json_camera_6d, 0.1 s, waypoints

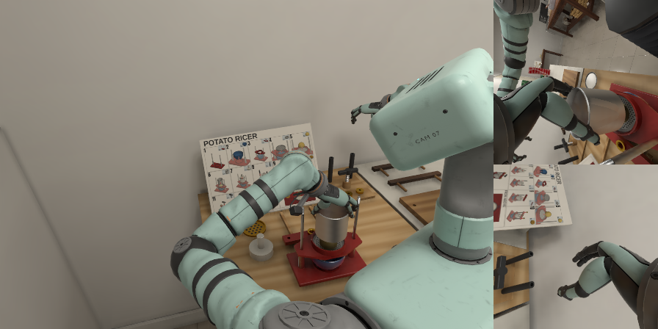R 418 -144 1140, 3 56 83, -83 -45 33, 53, tips 12 6 105, 18 72 106, 4 72 105. L 225 125 824, 12 58 81, -99 -1 16, 81, tips 13 10 103, 19 -86 105, 3 -83 105. Base. Camera 745, -7 -86 -50
{"right": {"position": [0.418, -0.144, 1.140], "rotation": [-0.553, 0.701, -0.450, -0.832, -0.446, 0.329], "gripper": 0.053, "thumb": [0.012, 0.006, 0.105], "index": [0.018, 0.072, 0.106], "middle": [0.004, 0.072, 0.105]}, "left": {"position": [0.225, 0.125, 0.824], "rotation": [-0.098, 0.814, -0.572, -0.988, -0.010, 0.156], "gripper": 0.081, "thumb": [0.013, 0.010, 0.103], "index": [0.019, -0.086, 0.105], "middle": [0.003, -0.083, 0.105]}, "base": [0.000, 0.000, 0.000]}

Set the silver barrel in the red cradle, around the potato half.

{"right": {"position": [0.417, -0.145, 1.139], "rotation": [-0.552, 0.696, -0.458, -0.833, -0.446, 0.326], "gripper": 0.053, "thumb": [0.012, 0.006, 0.105], "index": [0.018, 0.072, 0.106], "middle": [0.004, 0.072, 0.105]}, "left": {"position": [0.224, 0.129, 0.838], "rotation": [-0.094, 0.820, -0.564, -0.988, -0.008, 0.153], "gripper": 0.067, "thumb": [0.013, -0.019, 0.107], "index": [0.017, -0.069, 0.108], "middle": [0.004, -0.070, 0.105]}, "base": [0.000, 0.001, 0.000]}
